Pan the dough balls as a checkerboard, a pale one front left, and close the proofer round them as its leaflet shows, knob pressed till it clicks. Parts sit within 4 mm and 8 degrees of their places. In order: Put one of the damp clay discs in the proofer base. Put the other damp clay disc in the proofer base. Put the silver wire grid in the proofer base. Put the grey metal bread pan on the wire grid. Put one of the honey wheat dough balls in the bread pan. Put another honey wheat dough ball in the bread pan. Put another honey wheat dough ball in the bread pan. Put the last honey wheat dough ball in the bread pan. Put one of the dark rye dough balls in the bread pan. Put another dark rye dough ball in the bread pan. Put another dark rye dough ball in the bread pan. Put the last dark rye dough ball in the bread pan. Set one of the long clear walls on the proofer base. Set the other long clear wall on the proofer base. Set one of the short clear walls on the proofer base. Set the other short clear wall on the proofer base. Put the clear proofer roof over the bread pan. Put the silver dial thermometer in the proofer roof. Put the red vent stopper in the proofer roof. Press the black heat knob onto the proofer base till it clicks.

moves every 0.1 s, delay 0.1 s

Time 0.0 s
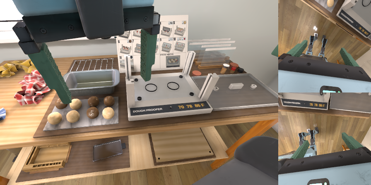C543 R572527308500600500591500540110e626494256 L487532287500600500591500541110e422512263 E476543

hold
R500497500e504506508 L500497500
R500490499e510511519 L500490499e502492500
R501482500501500500500e510507523 L501481499501500500500e502484498
R501476500e506498519 L501476500e503478496
R500474499e503491513 L500474499e504477496
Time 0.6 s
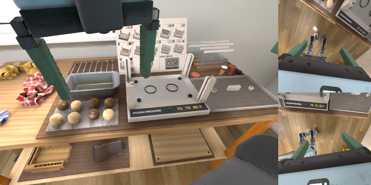C543 R572526309500600501591500541110e628502263 L487531288500600501591499541110e422513264 E476543

R500478499500500500500e502487508 L499478499e503479496
R500481500e502486505 L500481500e502480497
R500483501e502485505 L500483501e501482497
R499489502499500500500e503486506 L500489501e500485497
Re502494506 L499497502499500500500
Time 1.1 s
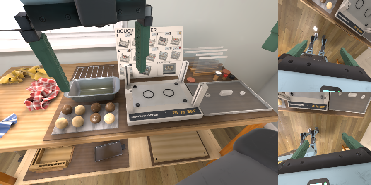C543 R570527313499600501591500540110e628507272 L485532292500600501591499541110e422514266 E476543

R499501501
hold
R501498500500500500500
hold
hold
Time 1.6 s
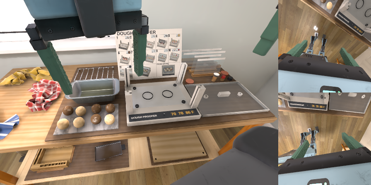C543 R570529314500600500591500541110e628508275 L484534293500600500591500541110e421515266 E476543

L500500500
L502501499499499498500
L503501497499499496500
L504500496498498495500e495502499
L506501495497497493500e494500498
L508501494495496491500e494502499
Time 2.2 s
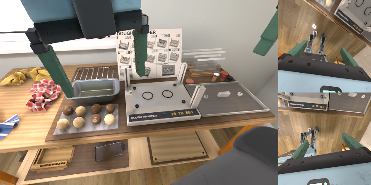C543 R570529314500600500591500541110e628508275 L486535292505600499590496542110e420516266 E476543

L510500492494496490500e491504498
L511498491494495488500e491503498
L512497489492493487500e488505497
L513495487490492485500e486508497
L514492486488491484500e486506496
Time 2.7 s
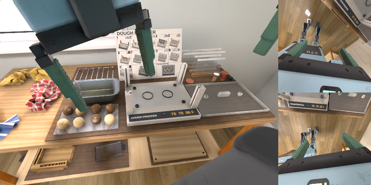C543 R570529314500600500591500541110e628508275 L491535288523597490585485550110e415518265 E476543

L515490485486490483500e485509496
L515485485485489482500e484509495
L514480485482488481500e482510494
L512477486479487481500e482511494
R499500500 L510472487477486480500e480512492
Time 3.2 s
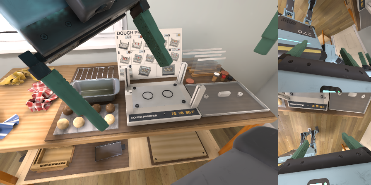C543 R570529314500600500591500541110e628507275 L499528280555579475567476571110e406522263 E476543

L507469490474486480500e480512491
L504464493471486480500e481510490
L501461498469485481500e480513489
L496460503466485481500e480516489
L490459509463486481500e480514487
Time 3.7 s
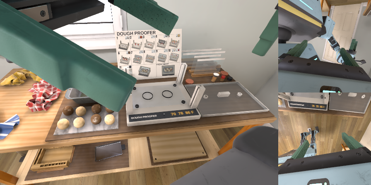C543 R569530314500600500591500541110e628508275 L503509275589531466535503594110e395528258 E476543

L485460516460486480500e479515485
L480462521459486480500e480514484
L475469528457487481500e481516484
L470474535456488481500e482513483
L467482541456488481500e483510482
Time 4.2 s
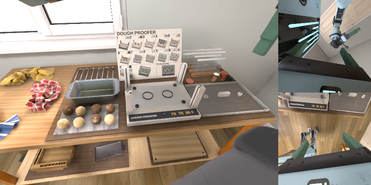C543 R569529314500600500591500541110e628508275 L493488284597478489523562575110e384535249 E476543

L465490543458487482500
L463499545459486483500
L460508546460485484500
L459515544462485485500
L457522542462484485500
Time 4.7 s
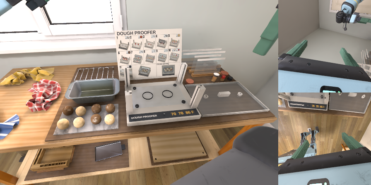C543 R569529314500600500591500541110e628508275 L476483306583458536536591522110e376539239 E476543

L455530537463483486500e489498481
L454538530464483487500
L454544522464483487500
L453548515465482487500
L454552507466482488500
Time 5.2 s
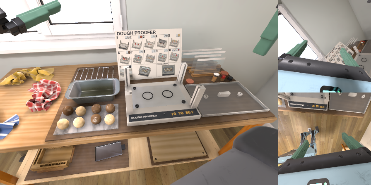C543 R569529314500600500591500541110e628508275 L449502327552486584564572472110e370538228 E476543

L454554500467482489500
L450555493468481489500
L447555485469480490500e492505478
L445554479470480492500e493507479
L446551473472481494500e494505478
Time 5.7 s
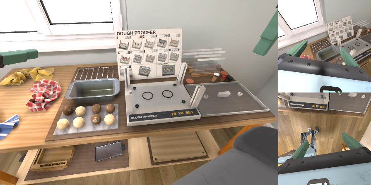C543 R569529314500600500591500541110e628508275 L421532325522535591588533466110e365539217 E476543

L446549468474481494500e494506475
L449546463475482495500e495507476
L453543459475483495500e496507477
L458538456477484495500
L464531456479486496500
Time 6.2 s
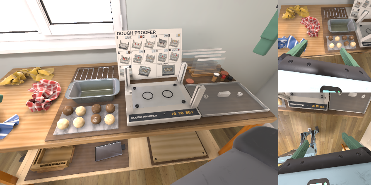C543 R570529314500600500591500541110e628508275 L393559306500575567599510489110e362543203 E476543

L470528456480487496500
L475524457481489496500
L479519460483490496500
L482516462485491497500
L486513465486493497500
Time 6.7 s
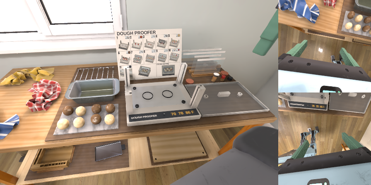C543 R569529314500600500591500541110e628508275 L378573285495593537600502509110e361544191 E476543

L490510469488494497500
L492508474490495498500
L494506478491496498500
L496503483493497498500
L497502488496497499500
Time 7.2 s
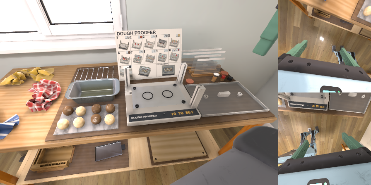C543 R569529314500600500591500541110e628508275 L371579266497599513598500522110e362545185 E476543

L498502493498498499500
L499501497
L499500499499500500500
hold
hold
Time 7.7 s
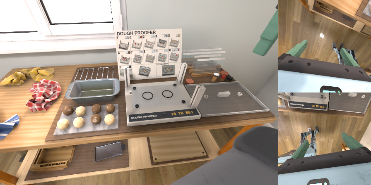C543 R569529314500600500591500541110e628508275 L370580262498600509597500525110e362545183 E476543

hold
hold
R498501500500501501500
R496501499499501503500
R494502498499501505500
R491502498498503507500
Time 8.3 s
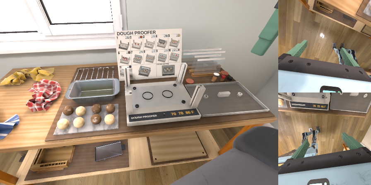C543 R568530314497600499592504540110e628508275 L370580262498600508597500524110e362545183 E476543

R488503498497504508500
R485503498497504510500e502504499
R482502497496505512500e503505498
R480500495495506514500e504507499
R478498495494507516500e505509500
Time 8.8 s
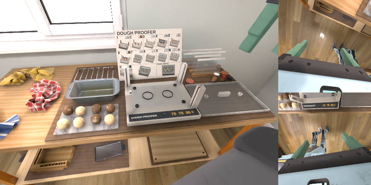C543 R560531312477597494592523531110e629510275 L370580262498600508597500524110e362545183 E476543

R475496495492508517500e505510501
R474494495490508518500e504511502
R472491494489509520500e505512501
R472486494487511521500e505514501
R472482495484512522500e505515502
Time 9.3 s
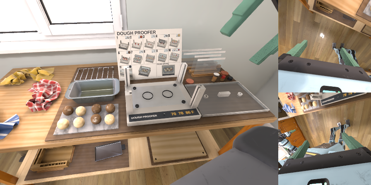C543 R546527309444581485581558508110e631516276 L370580262498600508597500524110e362545183 E476543

R473478496481512522500e504515503
R474473497479512523500e504515503
R476470500476512524500e504517504
R480464503473512524500e503518505
R484462508470512523500e503520506
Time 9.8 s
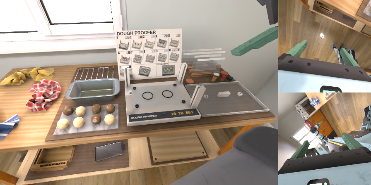C543 R533515308414546477551580469110e634523277 L370580262498600508597500524110e362545183 E476543

R488461512468511523500e502519506
R492460517465511524500e502519505
R497462523461509524500e501522507
R502465529459507523500e500521508
R505470535457506522500e499520508
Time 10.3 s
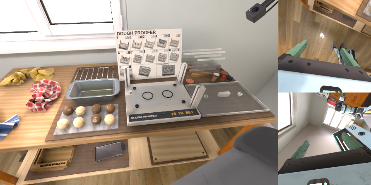C543 R527493316401491486507553416110e634533280 L370580262498600508597500524110e362545183 E476543

R507476539455505521500e498519509
R509486544453503521500e497519511
R509495546453501520500
R507506549451500519500
R504516549450499518500
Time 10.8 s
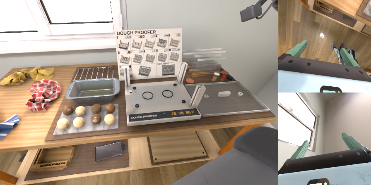C543 R532483341415453525496459409110e633543284 L370579262498600508597500524110e362545183 E476543

R500527545450498516500
R496538541448497515500
R491545534447495515500
R486550527445494516500
R483548519444492518500e486517516
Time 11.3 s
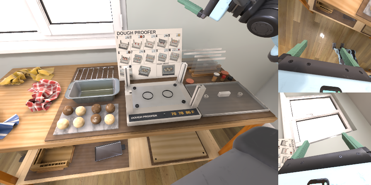C543 R531500362425469558520405476110e629552291 L370579262498600508597500524110e362545183 E476543

R482539511447491520500e486513515
R483526505453492521500e487510514
R483519502456493521500e485509515
R482514500459493519500e483507516
R480515500458494516500e482504517
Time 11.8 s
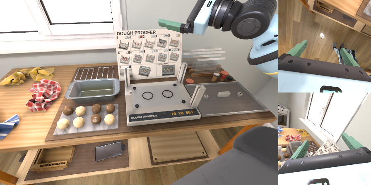C543 R520520367420501560551449569110e621560300 L370580262498600508597500524110e362545183 E476543

R478523498458496509500e482501517
R479532496463498500500e483497516
R483537495470499491500e483494516
R488537494476500486500e483492515
R494535492480501484500e486490512
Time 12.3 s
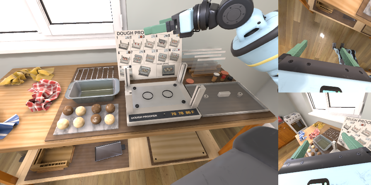C543 R510536365418536545551507586110e611559309 L370580262498600508597500524110e362545183 E476543

R498533491483501482500e487488511
R502530491485502482500e488488510
R504525490486502482500e489488509
R507522489487502483500e487488509
R509518490489503483500e488488508
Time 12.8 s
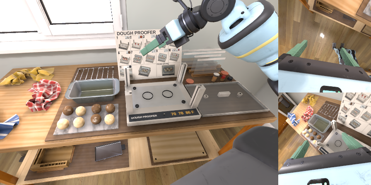C543 R510553360438572531557515581110e604554315 L370580262498600508597500524110e362545183 E476543

R510515491491503484500e490488507
R511512491491503485500e491488506
R512510491492503485500e491489505
R513507492494503486500e492489504
R512505493495503488500e494490503
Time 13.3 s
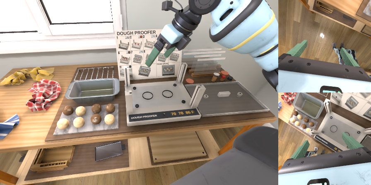C543 R516560355464591520566510575110e599548318 L370580262498600508597500524110e362545183 E476543

R511504494495503489500e494491503
R510502495496503490500e494492503
R509501496497502491500e496494502
R508500497498502493500e495494502
R507499497498502495500e497495501
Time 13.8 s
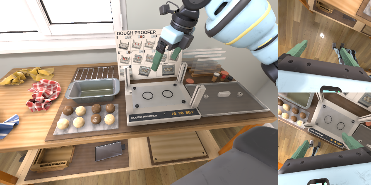C543 R522561352482597514571502571110e596543320 L370580262498600508597500524110e362545183 E476543

R505500498498501496500e497496501
R503500499
R501500499500500499500
hold
R500500500
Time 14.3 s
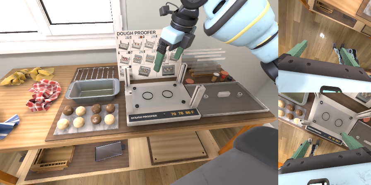C543 R524561351488598512572500570110e595541320 L370580262498600508597500524110e362545183 E476543

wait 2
B501499500
B505494502
B510488504
B516481506
L502500503 B520476507
B524472508
